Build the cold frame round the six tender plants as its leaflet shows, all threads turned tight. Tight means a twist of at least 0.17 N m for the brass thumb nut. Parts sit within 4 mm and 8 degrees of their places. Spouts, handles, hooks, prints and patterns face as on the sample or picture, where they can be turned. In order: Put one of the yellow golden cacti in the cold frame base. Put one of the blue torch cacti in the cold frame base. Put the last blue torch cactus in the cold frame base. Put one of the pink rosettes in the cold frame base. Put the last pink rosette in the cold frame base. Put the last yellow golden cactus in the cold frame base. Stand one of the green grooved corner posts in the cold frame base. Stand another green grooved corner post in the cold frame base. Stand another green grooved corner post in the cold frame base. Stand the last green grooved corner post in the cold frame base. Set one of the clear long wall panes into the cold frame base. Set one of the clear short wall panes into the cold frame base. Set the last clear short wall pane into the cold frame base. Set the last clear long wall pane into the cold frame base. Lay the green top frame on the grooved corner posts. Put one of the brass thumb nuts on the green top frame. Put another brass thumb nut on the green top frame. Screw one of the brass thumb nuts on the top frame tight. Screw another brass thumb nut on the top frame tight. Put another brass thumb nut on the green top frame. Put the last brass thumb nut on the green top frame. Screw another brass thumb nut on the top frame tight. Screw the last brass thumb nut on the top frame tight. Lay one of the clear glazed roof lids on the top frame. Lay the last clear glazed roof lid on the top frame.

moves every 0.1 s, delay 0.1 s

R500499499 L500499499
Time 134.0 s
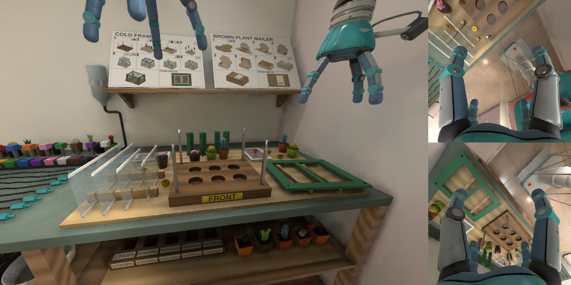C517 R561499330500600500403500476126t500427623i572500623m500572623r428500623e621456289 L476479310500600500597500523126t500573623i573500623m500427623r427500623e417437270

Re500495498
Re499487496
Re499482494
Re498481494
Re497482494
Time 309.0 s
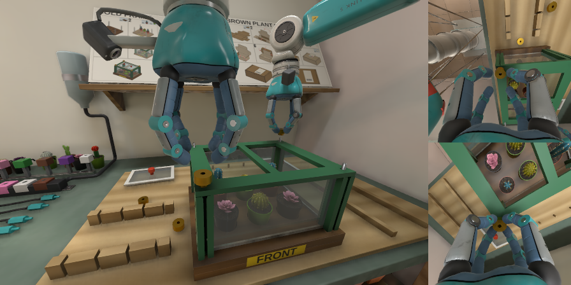C517 R543518342501599486459513590017t500485623i515500623m500515623r485500623e596449303 L495514291500600499417500556037t500525623i525500623m500475623r475500623e438424264

R500499499500500500500 L501506499500482500500
L500502499500492500500
L500500499
L500500499500499500500
hold
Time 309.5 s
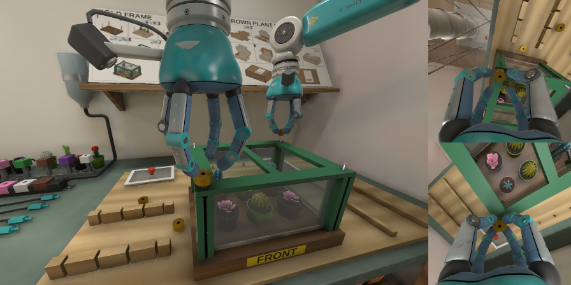C517 R543518342501599486459513590017t500485623i515500623m500515623r485500623e596449303 L495516291500600499406501534037t500525623i525500623m500475623r475500623e441423263

hold
hold
R501499499502500501500
R502501499504500503500
R501502499
R501502499
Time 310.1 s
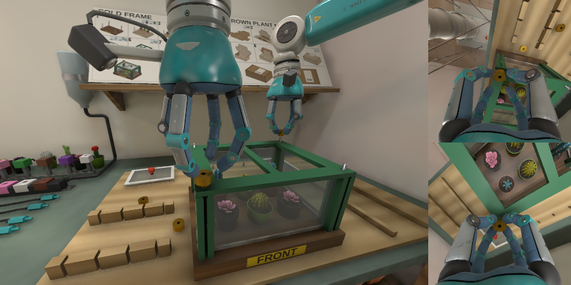C517 R543519342499599489459510591017t500485623i515500623m500515623r485500623e598449302 L495517291500600499406501534037t500525623i525500623m500475623r475500623e441423263

R500503499
R500503499
R500503499
R500502499501500500500
R500501499
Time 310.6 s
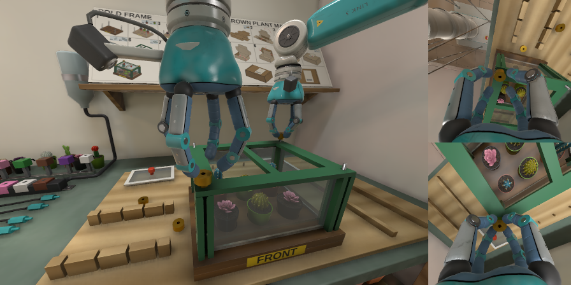C517 R543521342498599490459509591017t500485623i515500623m500515623r485500623e598450303 L495517291500600499406501534037t500525623i525500623m500475623r475500623e441423263

R501500499
hold
hold
hold
L501504499501500500500
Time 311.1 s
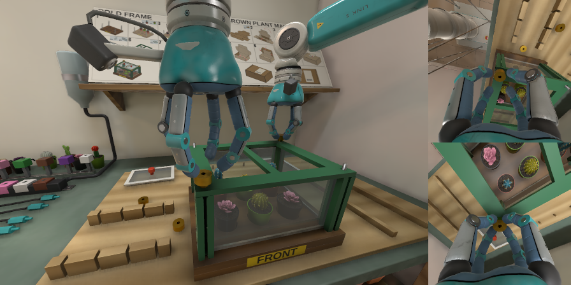C517 R543522342498600490459508591017t500485623i515500623m500516623r485500623e599450303 L495517291500600499406501534037t500525623i525500623m500475623r475500623e441423263

L501510499
L500512499
L500510499501500500500
L500505499
hold
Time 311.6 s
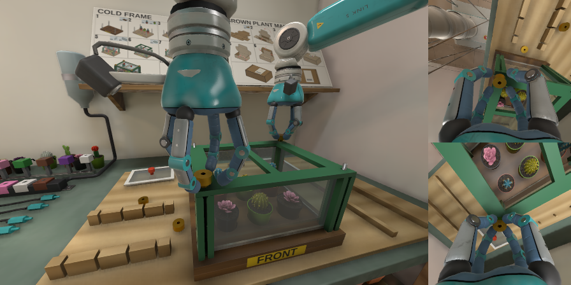C517 R543522342498600490459508591017t500485623i515500623m500516623r485500623e599450303 L496522291500600501406500534037t500525623i525500623m500475623r475500623e443425264

L501499499
hold
R500498499500501500500 Lt500495500i496500500m500504500r504500500
R500498499500505499500t500511495m500483491r515500493 L500499499500503500500m500505500r505500500
R500498499500512499500 L500499499500507500500t500495500i496500500m500505500r505500500
R500498499500521498500 L500498499500508500500t500495500i495500500m500505500r505500500
R501498499499531497500e497494499 L500498499500509500500t500495500m500505500r505500500
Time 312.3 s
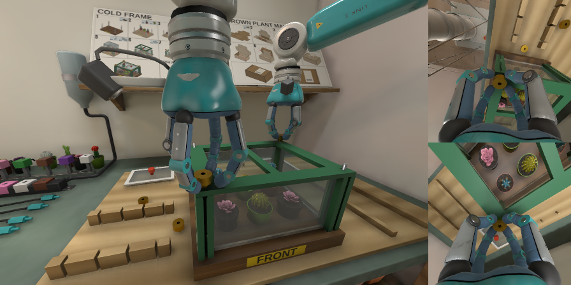C517 R543522342499600490467509594017t500485623i515500623m500515623r485500623e598450303 L496522291500600501408500538028t500520623i522500623m500479623r479500623e443426265

R500498499499542496500 L500499499500515500500t500495500i495500500m500505500r505500500
R500498499499550495500 L500499499500523500500t500499500i495500500m500506500r505500500
R501498499500554495500t500510495i486500493r515500492e496492499 L501499499500536501500i495500500m500501500r501500500
R501498499500555495500 L501499498500548501500t500496498i497500498m500505498r505500498
R500498499499555495500 L500499499500553500500t500491496i491500495m500510495r510500495
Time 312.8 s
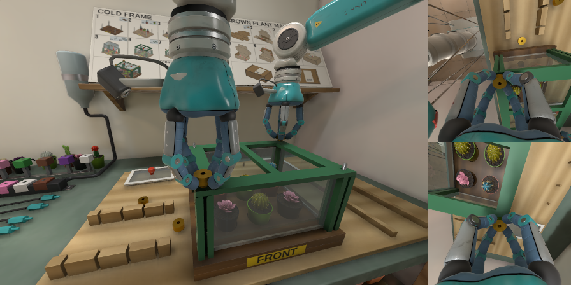C517 R543522342499600490544509589017t500485623i515500622m500515623r484500623e596446302 L496522291500600501429500570021t500517624i517500624m500483624r483500624e440429267

R500498499499555495500e493490499 L501499499500554500500t500488494i486500492m500515492r515500492
R500498499499555494500 L501498498500554500500m500516492r515500492
R500498499499555494500 L501498498500555500500t500489495m500515492
R500498499499555495500e492490498 L501498498500555500500
R500498498500554495500 L501498498500555500500
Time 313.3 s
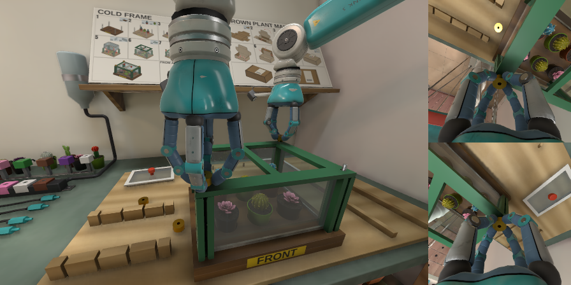C517 R543522342499599490600502508017t500485623i515500622m500516623r484500623e594442301 L496523291500600501521499598018t500516623i516500623m500484623r485500623e433437272

R500498498499554494500 L500498498500555500500
R500498498499555494500t500508496i489500495m500485493r513500493 L501498498500554501500e495511504
R500498498499555495500t500509496i488500494m500484492r515500492e495495499 L501498498500554501500
R500498498499555495500t500506497i491500496m499487494r511500494e500500500 L501498498500555500500
R500499498499555495500t500508497i489500495m499486493r513500493 L501498499500555500500
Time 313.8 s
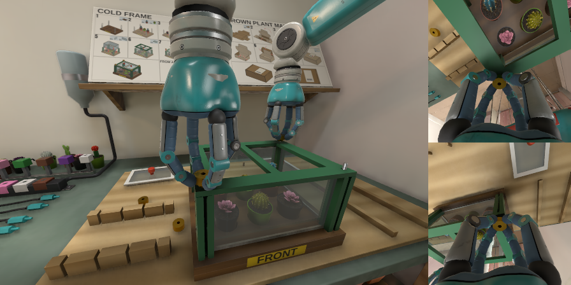C517 R543522342499600491567494426017t500485623i515500622m500516624r484500623e590437300 L496522291500600501590500544017t500515623i516500623m500484623r485500623e430444275

R500498498499555494500t500509496i488500494m499484491r514500492e499501501 L501497498500555500500
R500498498499555495500t500506497i491500496m499487493r511500494 L501498498500555500500
R500499499499555495500t500508497i489500495m499486493r512500494e501502501 L501498499500555501500
R500498499499555495500i488500494m499485492r513500493 L501497499500554501500
R500498499498555495500t500509496i487500494m499484492e500502501 L501498499500554500500
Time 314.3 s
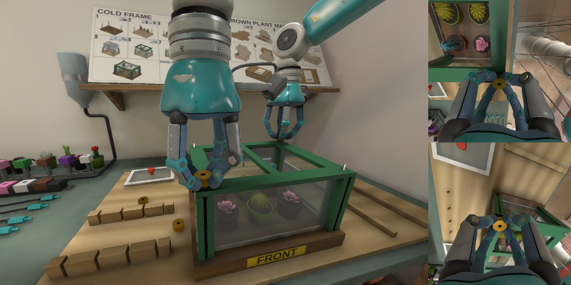C517 R543522342499600491462491408017t500485623i516500623m500516624r485500623e590437300 L496522291500600501578501438018t500515623i516500622m500484623r485500623e427450277

R500499499499555495500i487500493m499483491r514500492e502503501 L501497499499555500500
R500499499499555495500t500510495i486500493r515500492 L501497499500555500500
R500498498499555495500e499500500 L501497498500555500500e499505501
R500498499499555495500r514500493 L501497498500555500500
R500498499499555495500 L501497499500555501500
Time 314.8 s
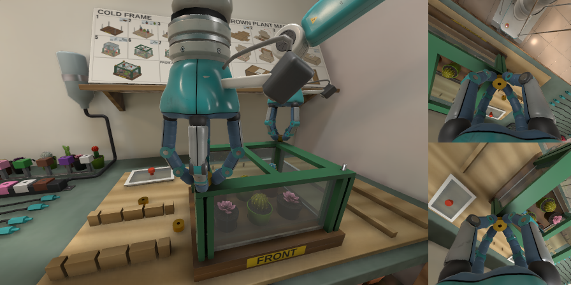C517 R543522342499600490401498484017t500485623i516500623m500515624r485500622e589437300 L495523291500600501489501401018t500515623i516500622m500484623r484500623e426455278

R500498499499552495500 L501497498500555500500
R500498499500533497500 L501497498500554500500
L501497498500551500500
L501497498500533500500
hold
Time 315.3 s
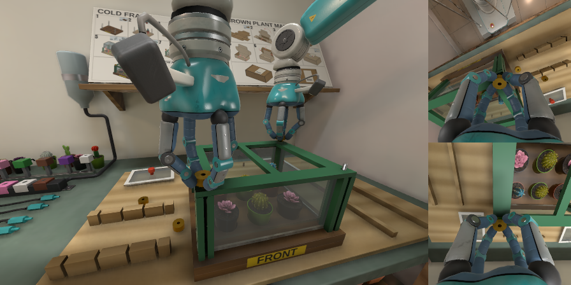C517 R543522342499600490415504552017t500485623i516500623m500515624r485500622e586434300 L495522291500600501411501455018t500515623i516500622m500484623r484500623e425460279

hold
hold
R500498499500497501500t500505498i492500497m500491496r507500497 L501497498500496500500t500494498i493500497m500508497r507500497e501494499
R500498499500493501500t500501500i499500500m500499500r501500500 L501497498500492500500t500501500i499500500m500501500r501500500e501494499
R500498499500488501500t500499500i501500500m500502500r499500500 L501497498500487500500t500501500i502500500m500498500r499500500
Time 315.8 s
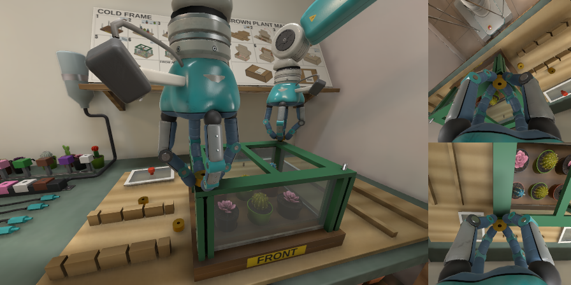C517 R543522342499600490414504550017t500484623i516500623m500515624r485500623e587434300 L495522291500600501407500463018t500515623i516500622m500484623r484500623e425459279

R500499499500481502500t500497500i503500500m500503500r498500500 L501498499500481500500t500502500i503500500m500497500r498500500
R500499498501466504500t500496499i504500499m500503499r497500499 L501499499500466500500t500503499i504500499m500496499r497500499
R500499498502452504500t500494499i506500499m500507499r494500499 L500499499500453500500t500506499i506500500m500495500r495500499
R500499498502446504500i504500500m500506500r493500500 L500499499500447500500
R500499499502445505500m500504500r496500500 L499499499500445500500i503500501m500497500r497500500
